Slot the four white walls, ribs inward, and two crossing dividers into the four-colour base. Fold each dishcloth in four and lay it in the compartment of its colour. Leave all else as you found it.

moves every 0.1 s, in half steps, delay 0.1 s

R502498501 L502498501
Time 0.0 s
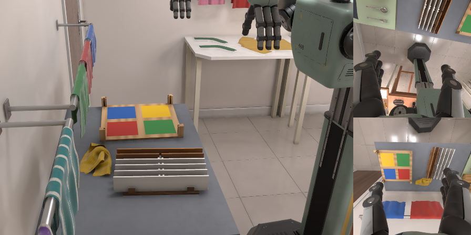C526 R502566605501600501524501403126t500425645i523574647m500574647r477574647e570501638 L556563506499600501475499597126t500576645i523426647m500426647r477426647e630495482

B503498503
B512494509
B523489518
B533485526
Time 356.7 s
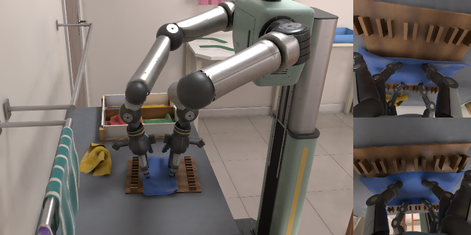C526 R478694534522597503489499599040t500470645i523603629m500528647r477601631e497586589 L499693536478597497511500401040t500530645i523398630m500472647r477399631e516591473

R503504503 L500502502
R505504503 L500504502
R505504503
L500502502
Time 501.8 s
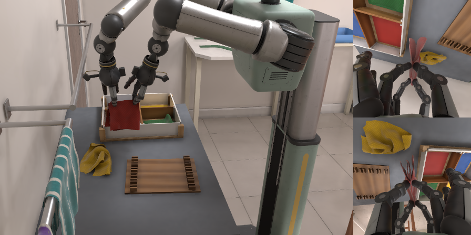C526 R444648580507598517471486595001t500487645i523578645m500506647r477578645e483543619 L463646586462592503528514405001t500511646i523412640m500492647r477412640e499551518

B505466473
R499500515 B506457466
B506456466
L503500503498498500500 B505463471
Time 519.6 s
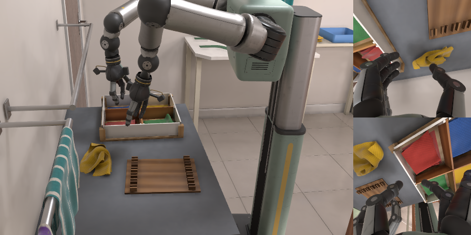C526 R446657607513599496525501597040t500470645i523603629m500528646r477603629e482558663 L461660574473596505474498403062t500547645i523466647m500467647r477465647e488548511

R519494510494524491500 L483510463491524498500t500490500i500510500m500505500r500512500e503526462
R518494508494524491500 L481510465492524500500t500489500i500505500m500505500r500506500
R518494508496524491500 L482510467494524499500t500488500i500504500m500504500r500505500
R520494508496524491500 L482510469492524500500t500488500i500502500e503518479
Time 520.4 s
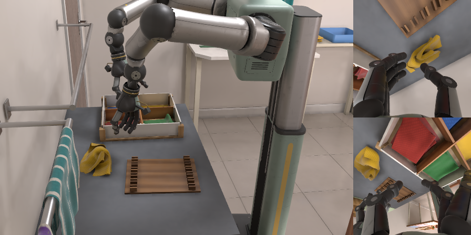C526 R453655611521596482559502580040t500470645i523603629m500528646r477603629e485563678 L452665558476597503442488420030t500527645i523480647m500480647r477480647e491555499

R518494508494524491500 L482510476494520499500i500499500m500499500r500499500e500520492
R520494506492522494500 L480510478492520500500t500499500i500500499m500501500
R518494506492522494500 L478510478492520500500t500496499i500502500m500502500r500502500
R518494506490524492500 L477512481494520501500t500499500i500499500m500499500r500499500e499516496
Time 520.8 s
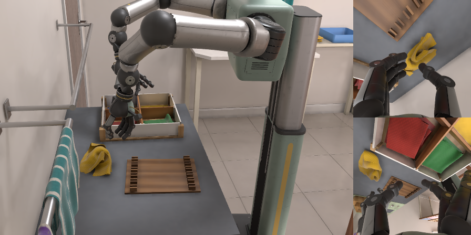C526 R457654612523594473573502568040t500470645i523603629m500528646r477603629e488566686 L447668553478597501430485431025t500523645i523481646m500480646r477480646e491558496

R519494504490524492500 L475514483494520501500t500496499i500501500m500501500r500501500e497528497
R517494502490522494500 L475514483492518500500t500499500i500499500m500499500r500499500e496522501
R517494502488522495500 L474514484492518502500e494512510
R517494502486522495500 L472514486494520501500m500499500
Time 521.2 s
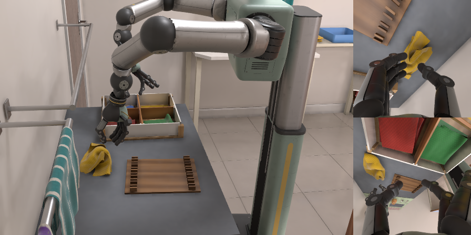C526 R460653613522590463584502554040t500470645i523603629m500528646r477603629e492570695 L441671548478597499420481443022t500521644i523481646m500481646r477481646e491562496

R517494502486522495500 L469514489494520501500e493520512
R515494503486522495500 L469514491492518502500e493526512
R516496500486522495500 L471516490492518502500e492522516
R516494498488522495500 L469514491494518501500e491514521
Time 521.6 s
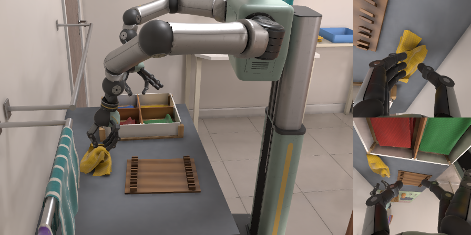C526 R463651613518585451592503538040t500470645i523603629m500528646r477603629e499575704 L434675546477597497413478456023t500521644i523481646m500480646r477480646e490565498

R516494500488522495500 L469516491494516501500e491518521
R516494500487522497500 L473514492494516501500e493524514
R516494500487522497500 L473514492494516501500e495528512
R515496501489520496500 L475512491494514501500
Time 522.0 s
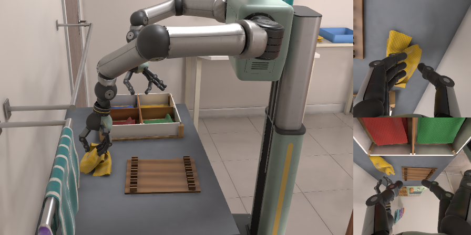C526 R466650613511580441598502521040t500470645i523603629m500528646r477603629e506578712 L427679544476597496408476469023t500521644i523480646m500480646r477480646e488569501

R512496499491516496500 L482510494496512501500
R510496498493512497500 L486506495499508502500
R508498498496508499500 L491504496499504502500
L495500497498502500500
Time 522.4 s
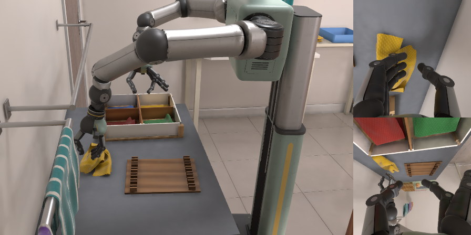C526 R469650612505575434600500509040t500470645i523603629m500528646r477603629e512581717 L423681542475597495406475479023t500521644i523480646m500480646r477480646e487572503

hold
hold
hold
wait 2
R503498497
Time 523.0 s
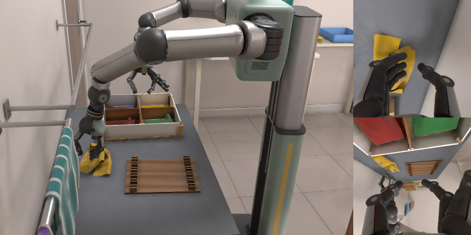C526 R469650612504575434600500507040t500470645i523603629m500528646r477603629e513582718 L422682542475597495405474480023t500521644i523480646m500480646r477480646e487572504

hold
hold
hold
L502502500
L500504498501500498500
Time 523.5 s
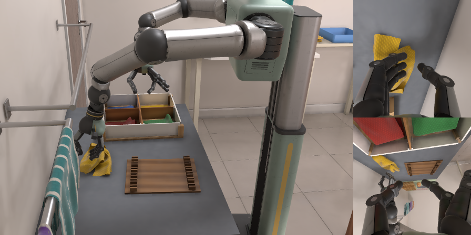C526 R469650612504575434600500507040t500470645i523603629m500528646r477603629e513582718 L422682542475597495406474480023t500521644i523480646m500480646r477480646e487572504

L499508496503500493500
L497510497502498491500
L495514497502498489500
L495518497502498489500
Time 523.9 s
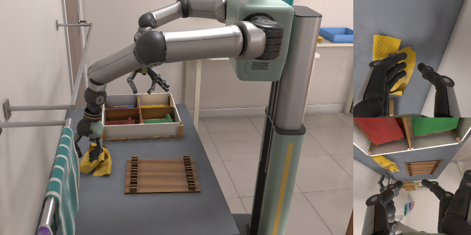C526 R469650612504575434600500507040t500470645i523603629m500528646r477603629e513582718 L421684542480598496404480479023t500521644i523480646m500480646r477480646e486574506

L495518495502498489500
L495516495504498489500
L495516495503498487500
L495516497503498487500
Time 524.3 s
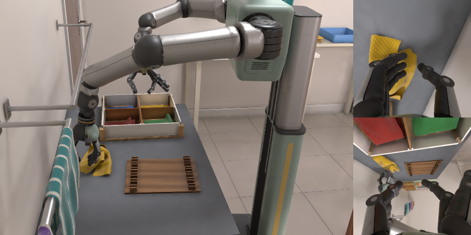C526 R469650612504575434600500507040t500470645i523603629m500528646r477603629e513582718 L419688541489599498403489477023t500521644i523480646m500480646r477480646e485578511

L495518497502498489500
L497516495502500489500
L499512496502500489500
L497508497502500491500
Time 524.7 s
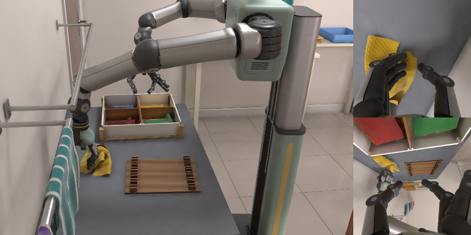C526 R469650612504575434600500507040t500470645i523603629m500528646r477603629e513582718 L418692540498600499403498476023t500521644i523480646m500480646r477480646e483584520

L500508498503500493500
L501504498
hold
L504498499500500500500
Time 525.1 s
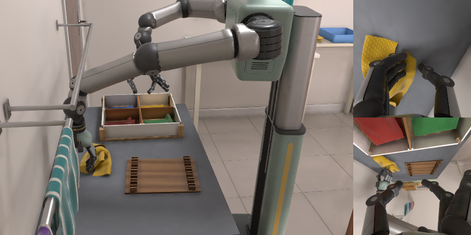C526 R469650612504575434600500507040t500470645i523603629m500528646r477603629e513582718 L417694540503600501403503476023t500521644i523480646m500480646r477480646e483588528

hold
hold
hold
hold
L507498496
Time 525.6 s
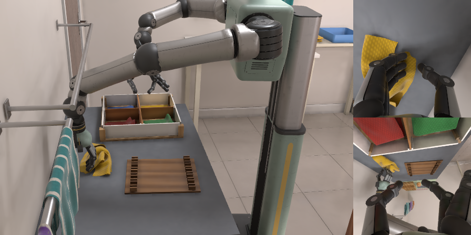C526 R469650612504575434600500507040t500470645i523603629m500528646r477603629e513582718 L417694540503600501403503476023t500521644i523480646m500480646r477480646e484589529

hold
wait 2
L506498499
L506500499
L505504497
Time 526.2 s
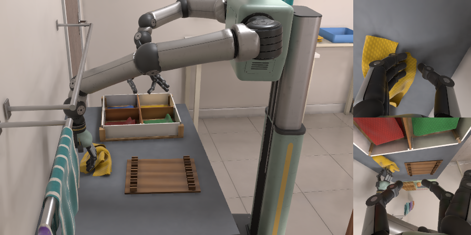C526 R469650612504575434600500507040t500470645i523603629m500528646r477603629e513582718 L418694540503600501403503476023t500521644i523480646m500480646r477480646e484588528

L506506499
L504504499
L504502499
L506502499
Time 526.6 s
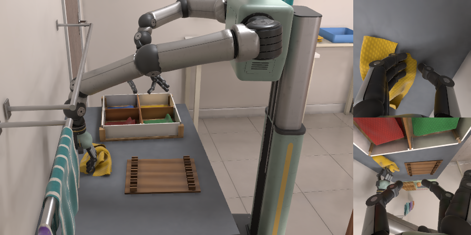C526 R469650612504575434600500507040t500470645i523603629m500528646r477603629e513582718 L418696540503600501403503476023t500521644i523480646m500480646r477480646e484590529

L506504499
hold
L508504498t500501501
R500500498
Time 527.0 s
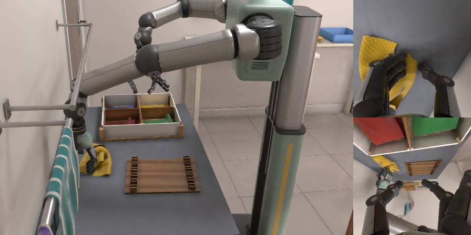C526 R469650612504575434600500507040t500470645i523603629m500528646r477603629e513582718 L418696540503600501403503476023t500521644i523480646m500480646r477480646e484590529

hold
Li500499501
Lt500502501
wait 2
Lt500498500i500503500m500503500r500502500
Lt500496500i500505500m500504500r500504500
Li500505500m500505500
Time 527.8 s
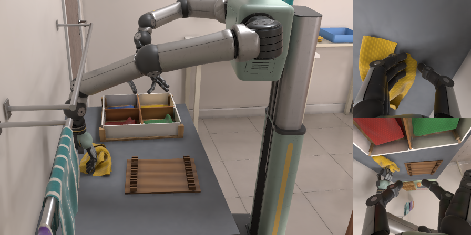C526 R469650612504575434600500507040t500470645i523603629m500528646r477603629e513582718 L418696540502600501403503476023t500521645i523481647m500480646r477480646e484590529

Lt500496500i500505500m500505500r500504500
L508504498t500496500i500505500m500505500r500504500
Lt500496500i500504500m500505500r500504500
Lt500496500i500504500m500505500r500504500
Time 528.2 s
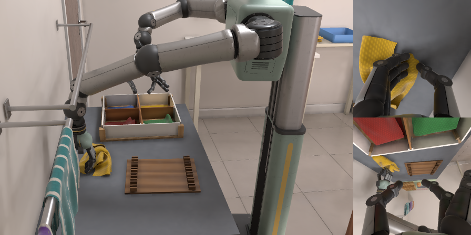C526 R469650612504575434600500507040t500470645i523603629m500528646r477603629e513582718 L417696540502600501403503476015t500518645i523486646m500486646r477484646e484590529

Lt500496500i500504500m500505500r500504500
Lt500496500i500504500m500505500r500504500
Lt500496500i500504500m500505500r500504500
Lt500495500i500504500m500505500r500504500
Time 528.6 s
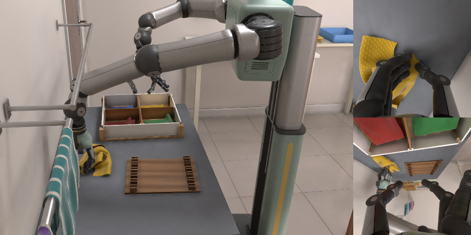C526 R469650612504575434600500507040t500470645i523603629m500528646r477603629e513582718 L417696540503600501403503476007t500515645i523491646m500490647r477489646e484590529

Lt500495500i500504500m500505500r500504500
Lt500495500i500504500m500505500r500504500
Lt500495500i500504500m500505500r500504500
L508504498t500495500i500504500r500504500
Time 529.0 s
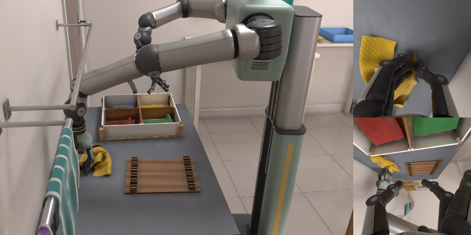C526 R469650612504575434600500507040t500470645i523603629m500528646r477603629e513582718 L417696540503600501403503476000t500511645i523496646m500495647r477493646e484590529

Lt500494499r500504500
Lt500493499r500504500
L508504498t500493499
Lt500495497m500505498r500501499
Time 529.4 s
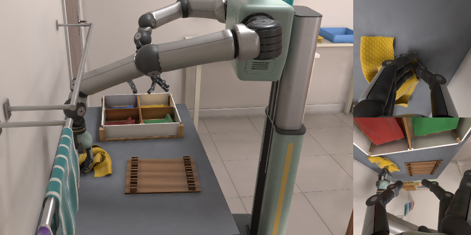C526 R469650612504575434600500507040t500470645i523603629m500528646r477603629e513582718 L417695540502600501403503476000t500509646i523500646m500496648r477498647e484590529

Lt500491496i500503499m500508497r500502499
Lt500488494i500505498m500509496r500504498
L508504498
hold
hold
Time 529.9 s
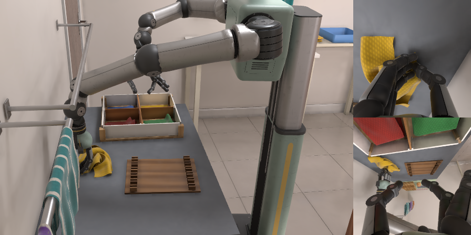C526 R469650612504575434600500507040t500470645i523603629m500528646r477603629e513582718 L417695540503600501403503476000t500508646i523503645m500496648r477502645e484590529

hold
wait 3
L506498499500500502500
L510496498
L509492496499500504500
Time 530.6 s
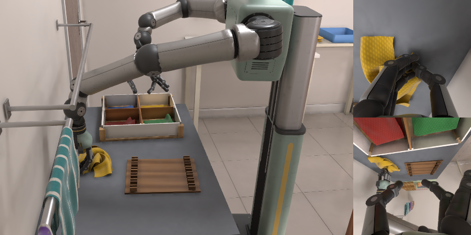C526 R469650612504575434600500507040t500470645i523603629m500528646r477603629e513582718 L418695540502600501403502476000t500507645i523505644m500495648r477503645e484589528

L509484496497500507500
L512478497496500509500
L514474497496500511500
L515474494496502511500
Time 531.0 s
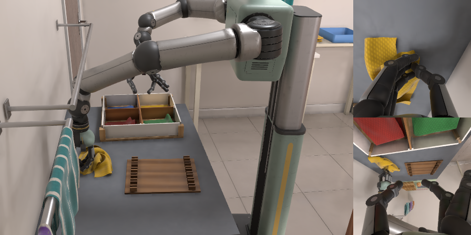C526 R469650612504575434600500507040t500470645i523603629m500528646r477603629e513582718 L419693540498600499403497476000t500506645i523505644m500493649r477503645e484584520

L516476496496502511500
L516478498496502511500t500499500i500491502m500503498r500493502
L516476498495502512500t500499500
L518476496494502510500t500499500m500503498
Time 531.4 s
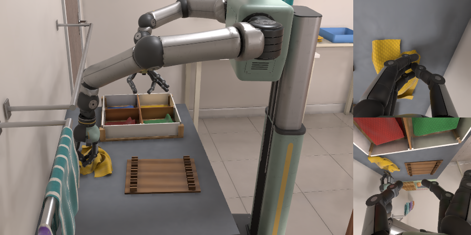C526 R469650612504575434600500507040t500470645i523603629m500528646r477603629e513582718 L421688539489599496403488478000t500506645i523503645m500493649r477502645e485578510

L516478496494500510500i500497501
L514480497496500509500t500498499m500504498
L512482497498502509500
L512488497497502507500
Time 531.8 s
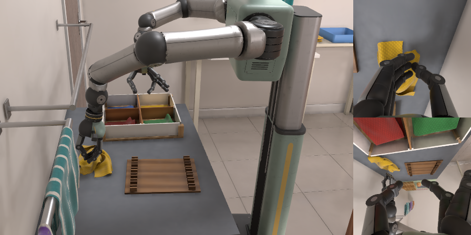C526 R469650612504575434600500507040t500470645i523603629m500528646r477603629e513582718 L424683539481598491404480479000t500507646i523496647m500492648r477496647e487574504

L508492498i500501500
L504494499r500501500
hold
hold
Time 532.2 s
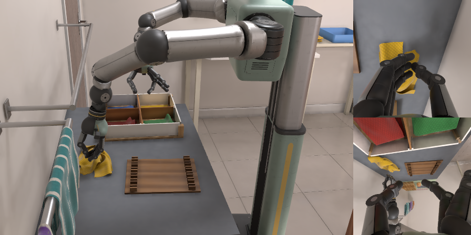C526 R469650612504575434600500507040t500470645i523603629m500528646r477603629e513582718 L425681539478597490405476480000t500507645i523497647m500492648r477496647e487572502

hold
hold
L501500498
Lr500499500
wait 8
Lt500499499
hold
Lr500501500
Lt500498499
hold
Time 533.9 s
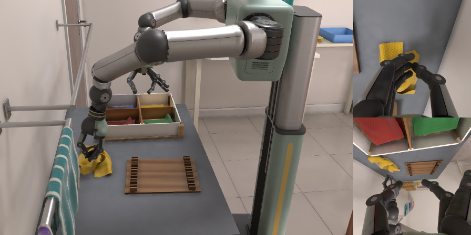C526 R469650612504575434600500507040t500470645i523603629m500528646r477603629e513582718 L425681538478597490405477480000t500507645i523497647m500493648r477497647e487572502

Lt500497499
hold
hold
Lt500498499
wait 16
L500500500500498500500t500499499i500499500m500502499r500499500
L500502500502496500500t500507500i500492500m500495499r500492500
L499504502501494498500t500516500i500483500m500487499r500483500
L499508502503490495500t500519500i500482500m500484499r500483500
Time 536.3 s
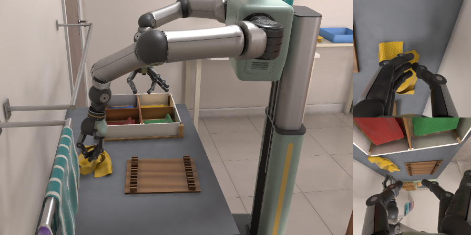C526 R469650612504575434600500507040t500470645i523603629m500528646r477603629e513582718 L425682539479597491405477478001t500509645i523493647m500491647r477493646e487573503

L499510504505488495500i500485500m500486500r500485500
L497512505505488495500m500492500
L495512505505486495500
L497512503505486495500t500501500m500499500
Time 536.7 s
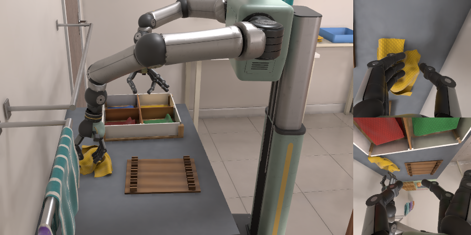C526 R469650612504575434600500507040t500470645i523603629m500528646r477603629e513582718 L424684540484598492407482469032t500526645i523476647m500476647r477477647e486575506

L497512503505486495500
L497510505505486495500
L497512505504488493500
L496516501504488493500
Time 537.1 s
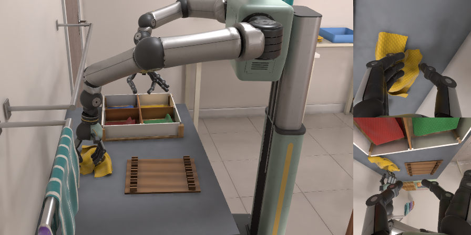C526 R469650612504575434600500507040t500470645i523603629m500528646r477603629e513582718 L423687541488599494410487459034t500526645i523476647m500475647r477476647e485579509

L496520501506490490500
L498522499505492488500
L498518499506492490500
L500514500504494493500
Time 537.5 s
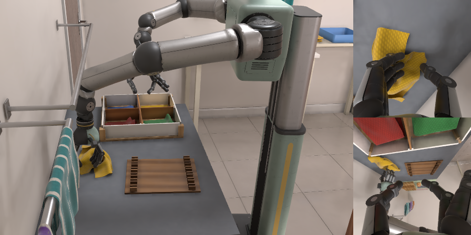C526 R469650612504575434600500507040t500470645i523603629m500528646r477603629e513582718 L421692541497600498413497451033t500526645i523476647m500475647r477476647e484584516

L502510500503496495500
L502506500503498495500
L501502498501498498500
hold
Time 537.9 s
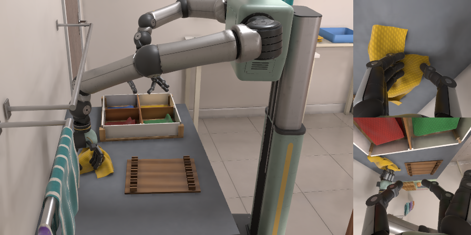C526 R469650612504575434600500507040t500470645i523603629m500528646r477603629e513582718 L421695541502600501414502449033t500526645i523476647m500475647r477476647e484588521

hold
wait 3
L505498497
hold
hold
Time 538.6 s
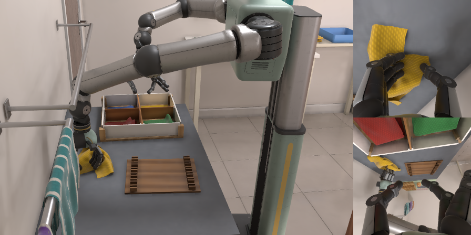C526 R469650612504575434600500507040t500470645i523603629m500528646r477603629e513582718 L421695541502600501414502448033t500526645i523476647m500475647r477476647e484588521

hold
hold
L501502498
L500504498
L501506498
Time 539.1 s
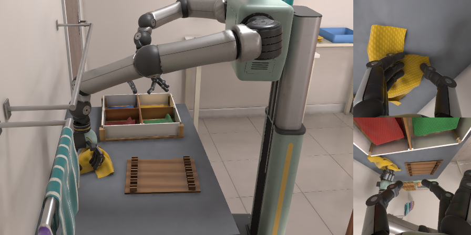C526 R469650612504575434600500507040t500470645i523603629m500528646r477603629e513582718 L421695541502600501414502448033t500526645i523476647m500475647r477476647e484588521

L503506497
L503504497
L503506497m500501500
hold
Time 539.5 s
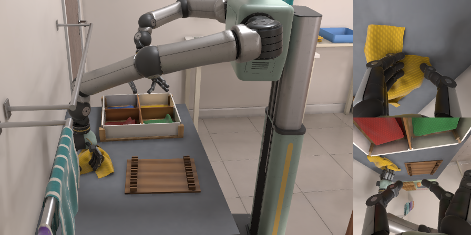C526 R469650612504575434600500507040t500470645i523603629m500528646r477603629e513582718 L421696541502600501414502448033t500526645i523476647m500475647r477476647e484589523

hold
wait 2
L505504497
Lt500501500
hold
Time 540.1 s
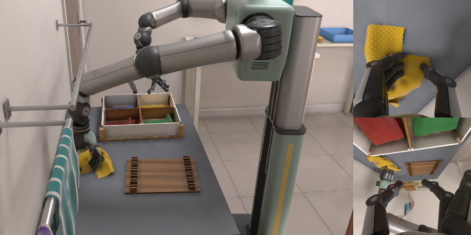C526 R469650612504575434600500507040t500470645i523603629m500528646r477603629e513582718 L420696541502600501414502448033t500526645i523475647m500475647r477476647e484590523

hold
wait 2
L503504497501500498500
hold
Lt500501501
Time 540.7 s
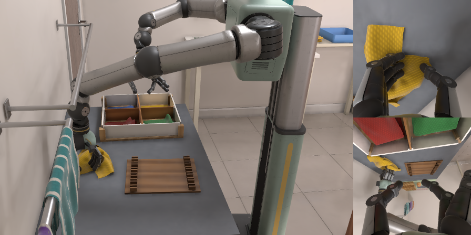C526 R469650612504575434600500507040t500470645i523603629m500528646r477603629e513582718 L420696541503600502414503448033t500526644i523476647m500475647r477476646e484590524

hold
L506506499
hold
Lt500502501
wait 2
Lt500497500i500503500m500504500r500503500
L506504499t500495500i500505500m500505500r500505500
Lm500505500
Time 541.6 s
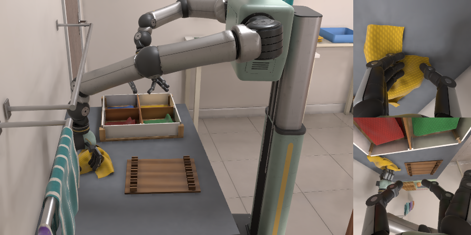C526 R469650612504575434600500507040t500470645i523603629m500528646r477603629e513582718 L420696541502600501414503448032t500525645i523476646m500476647r477476646e484590524

Lt500495500i500505500m500505500r500505500
L508504498t500496500i500505500m500505500r500505500
Lt500496500i500505500m500505500r500505500
L508504498500500500500t500496500i500505500m500505500r500505500
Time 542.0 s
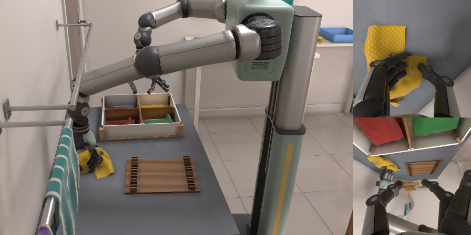C526 R469650612504575434600500507040t500470645i523603629m500528646r477603629e513582718 L420696541502600501414503449021t500520645i523482646m500482646r477482647e484590524

Lt500496500i500505500m500505500r500505500
L505504497t500496500i500505500m500504500r500505500
Lt500496500i500505500m500504500r500505500
L506506499t500496500i500505500m500504500r500505500
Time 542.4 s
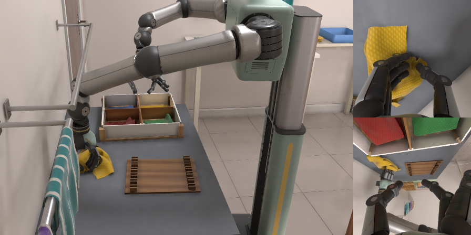C526 R469650612504575434600500507040t500470645i523603629m500528646r477603629e513582718 L420696541502600501414503449011t500516644i523488646m500487646r477488646e484590524

Lt500496500i500505500m500504500r500505500
Lt500496500i500505500m500504500r500504500
Li500505500m500504500r500504500
L505504497t500496500i500505500m500504500r500505500
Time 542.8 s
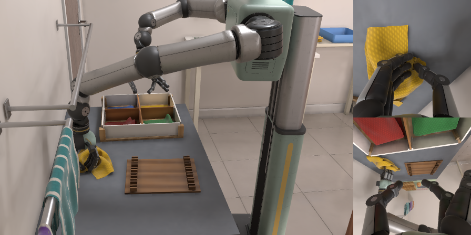C526 R469650612504575434600500507040t500470645i523603629m500528646r477603629e513582718 L420696541502600501414503449004t500513644i523493646m500491646r477493646e484590524

Li500505500m500504500
Lt500495500m500505500r500505500
Lt500498499i500501499m500502499r500501499
Lt500494498i500503499m500504499r500502499
